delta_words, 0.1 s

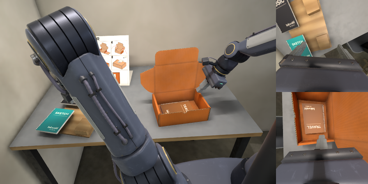R 253 478 669, -45 87 20, -11 -28 95, 0. L -270 465 574, 0 98 19, 80 12 -59, 110. Base. Camera 596, -4 58 82, 100 6 0

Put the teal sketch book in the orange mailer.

R right 0 open 1 L left 57 up 1 near 7 tipaway 1 ccw 7 tipleft 1 B500500500
